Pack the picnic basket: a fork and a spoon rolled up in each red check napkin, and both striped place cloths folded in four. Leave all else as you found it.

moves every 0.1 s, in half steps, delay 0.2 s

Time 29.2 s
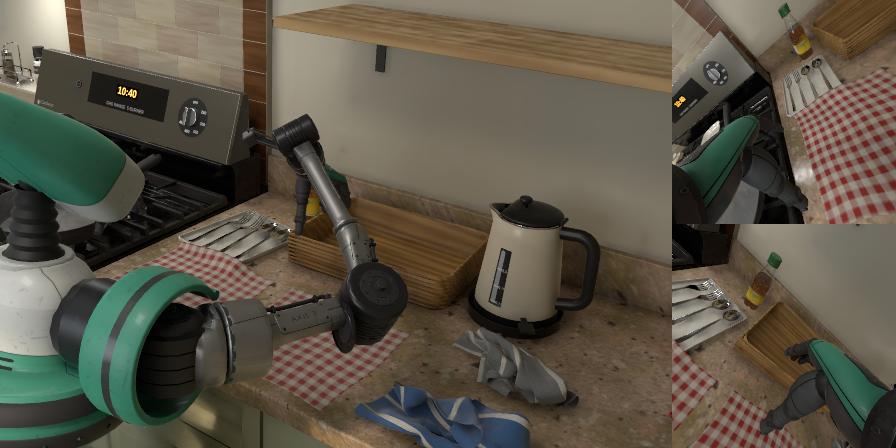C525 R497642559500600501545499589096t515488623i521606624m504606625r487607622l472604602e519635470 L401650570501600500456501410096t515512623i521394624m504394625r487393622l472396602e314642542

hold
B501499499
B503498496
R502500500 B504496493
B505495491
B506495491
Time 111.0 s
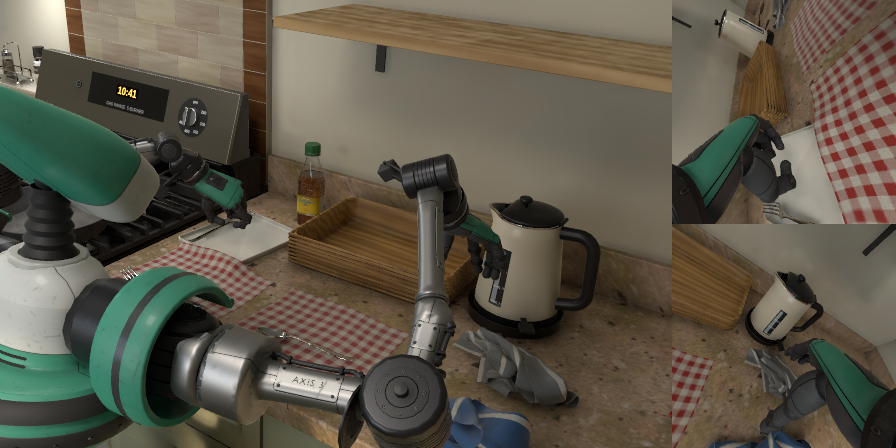C525 R555636495500600500578500562096t515488623i521606624m504606625r487607622l472604602e527630406 L451665598510592537404500528008t517469606i518437608m506456574r490460566l478461560e346629558

L472512571504534501500
L475514566502532500500
L481516557502528500500
L487518544502520502500
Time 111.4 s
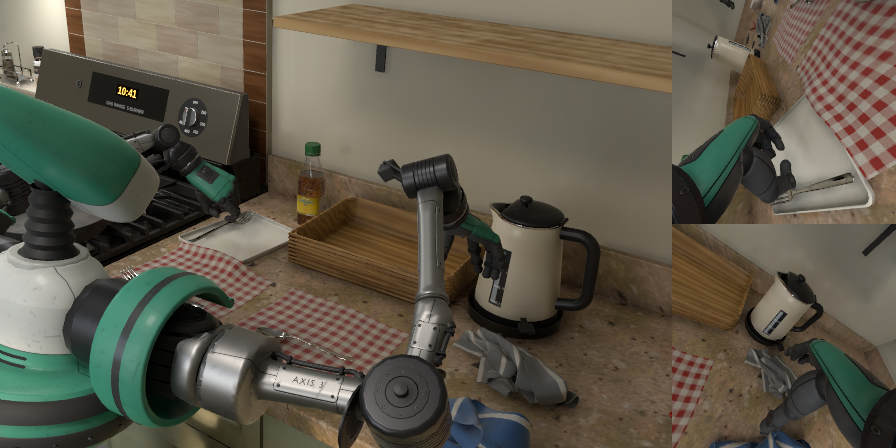C525 R555636495500600500578500562096t515488623i521606624m504606625r487607622l472604602e527630406 L446668613520592535414499552007t517469606i518438608m506456574r490460566l478461560e353634559

L494518530502512502500
L499516516
L502512508
L501506504
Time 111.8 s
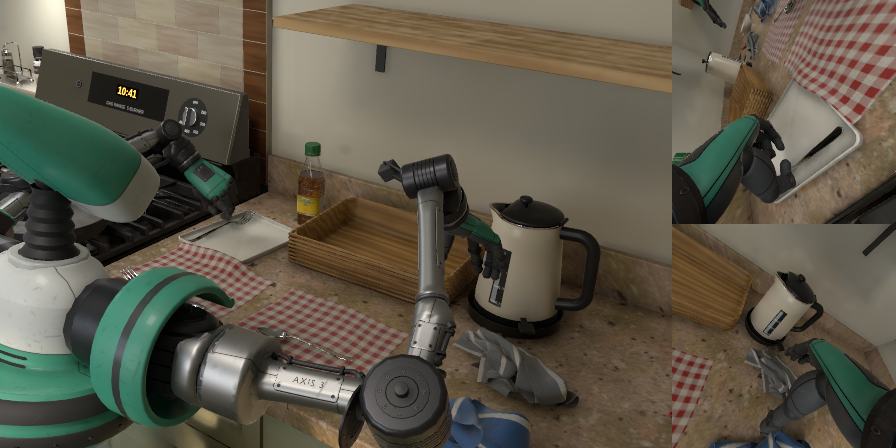C525 R555636495500600500578500562096t515488623i521606624m504606625r487607622l472604602e527630406 L443671622526591532424499565006t517468606i518438608m506456574r490460566l478461560e365635559

hold
hold
hold
L498500500
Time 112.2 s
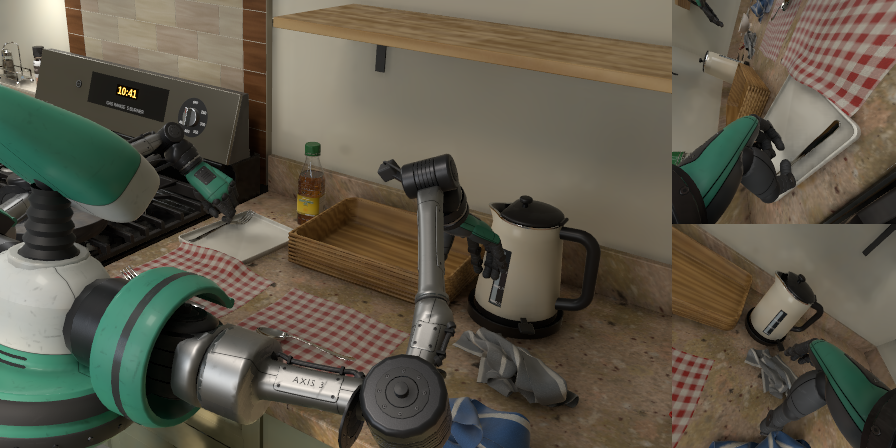C525 R555636495500600500578500562096t515488623i521606624m504606625r487607622l472604602e527630406 L444673623525591532424498565006t517468606i518438608m506456574r490460566l478461560e367635559

L500502502
L500506502
L502508502
L503512504
L503516505
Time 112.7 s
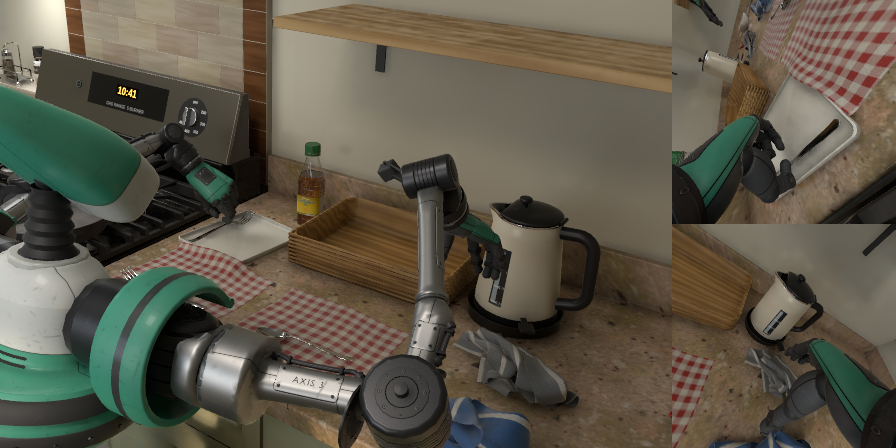C525 R555636495500600500578500562096t515488623i521606624m504606625r487607622l472604602e527630406 L444674623525591532424498565006t517468606i518438608m506456574r490460566l478461560e368635559

L503516505
L503516505
L503514505
L503510504
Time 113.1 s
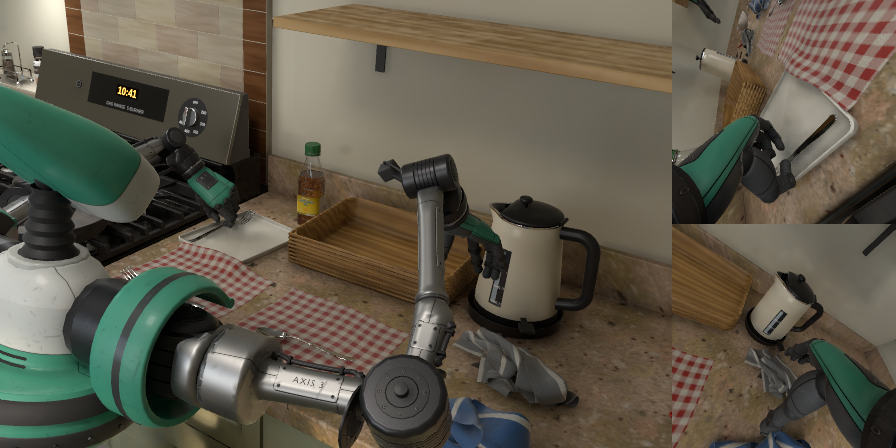C525 R555636495500600500578500562096t515488623i521606624m504606625r487607622l472604602e527630406 L444677625525591532424498565006t517468606i518438608m506456574r490460566l478461560e370637559

L500506502
L500504502
hold
hold
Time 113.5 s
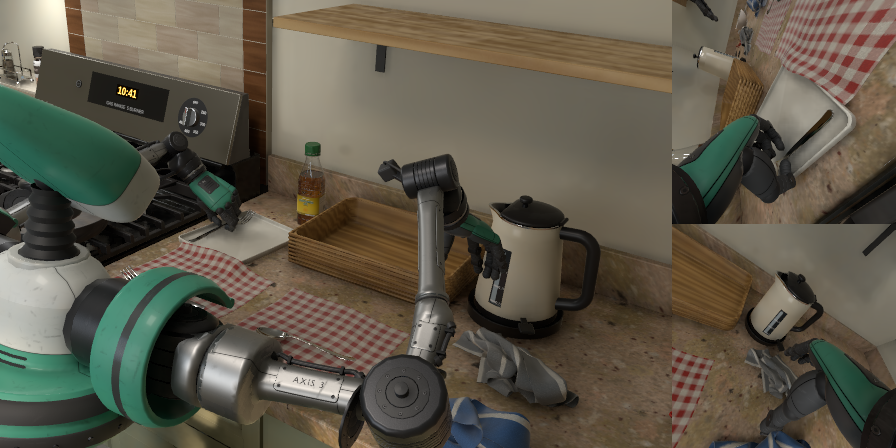C525 R555636495500600500578500562096t515488623i521606624m504606625r487607622l472604602e527630406 L445679625525591532424498565006t517468606i518438608m506456574r490460566l478461560e372637559

hold
Lt501496500i501505500
Lt500496500
Li500505500
Lt500498500i500505500
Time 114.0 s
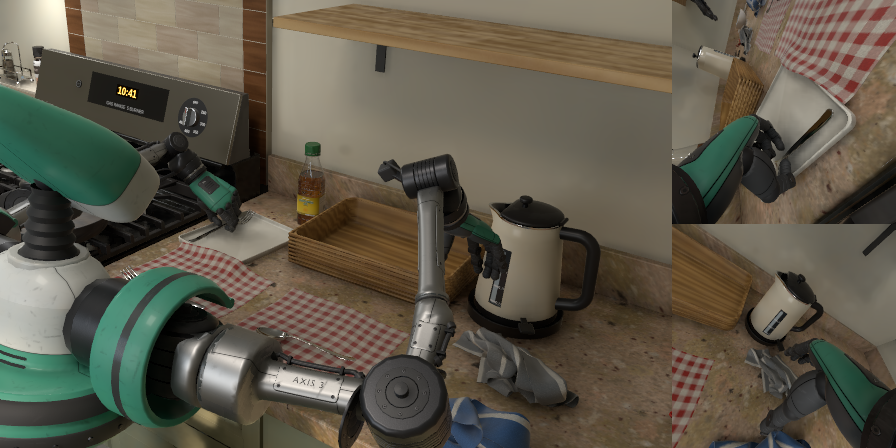C525 R555636495500600500578500562096t515488623i521606624m504606625r487607622l472604602e527630406 L445680626525591532424498565005t517467606i518438608m506456574r490460566l478461560e373637558

Li500505500
Lt500498500i501505499
Lt500501500i500501499
Lt501499498i501503497m500500498r500500498l501500498
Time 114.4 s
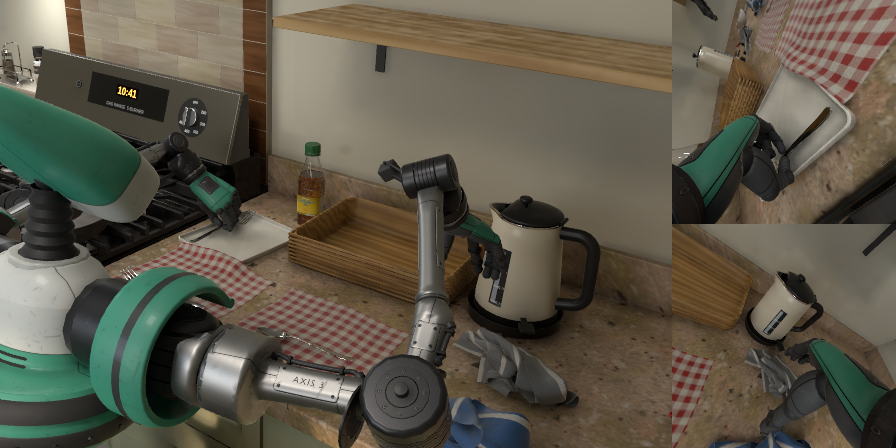C525 R555636495500600500578500562096t515488623i521606624m504606625r487607622l472604602e527630406 L445680626525591532424498565000t517464606i519445609m506457574r490460566l478461560e373637559

Lt501498498m500500497r500500497
Lt501496498i501504498m500500497l501500497
Li500503499m500500497r500500497
Lt500497499m500500497r500500497l500500498
Lm500500497r500500497l500500498
Lm500500497r500500497l500500498
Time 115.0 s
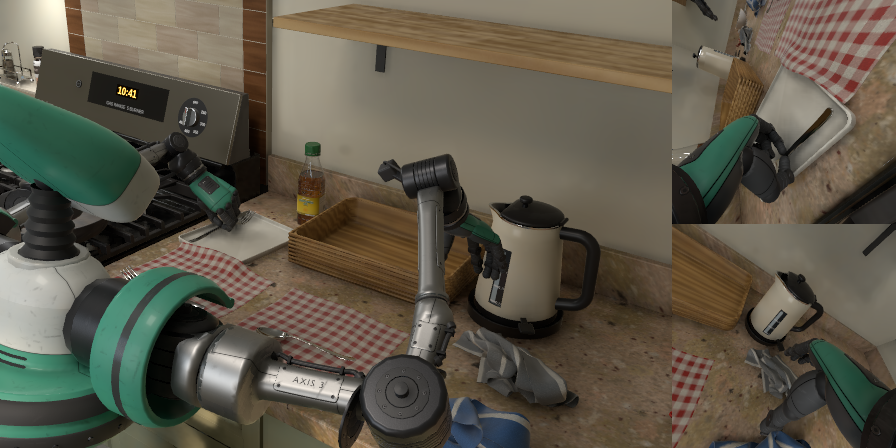C525 R555636495500600500578500562096t515488623i521606624m504606625r487607622l472604602e527630406 L445680626525591532424498565000t518464605i519446607m506456570r490460562l479461556e373637558

Lm500500497l500499498
L500498500
L500496500m500499498r500499499l500499498
L500492500
L500488498
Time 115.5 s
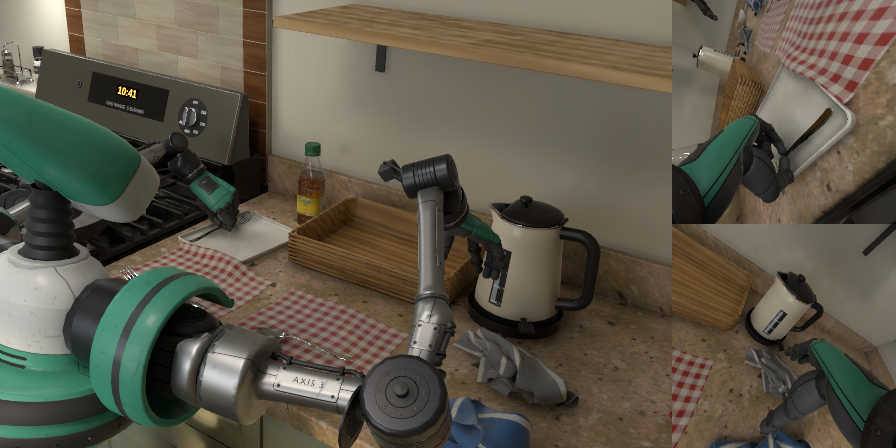C525 R555636495500600500578500562096t515488623i521606624m504606625r487607622l472604602e527630406 L445680626525591532424498565000t518464606i519446607m506456566r490460559l479460553e373637558

L500486498r499499499
L498482498
L498480498
L497478496
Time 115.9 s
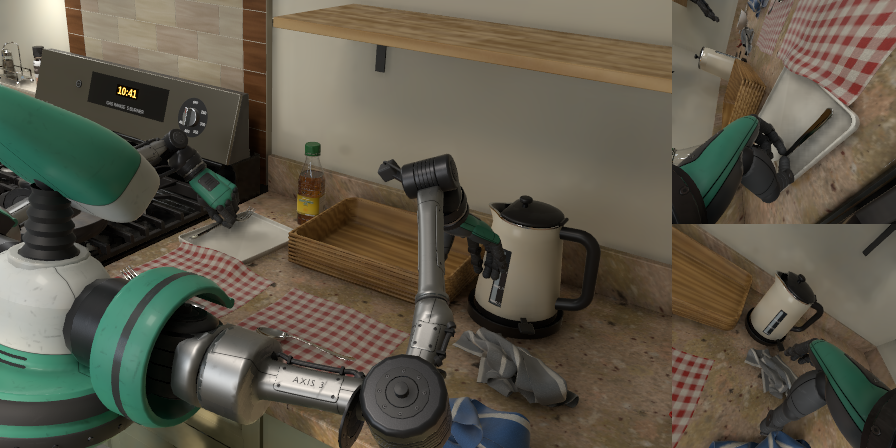C525 R555636495500600500578500562096t515488623i521606624m504606625r487607622l472604602e527630406 L445677625525591532424498565000t518464606i519446607m506455565r490459558l478459552e373637559

L497478495e488486502
L496476493
L496474493
L496474493
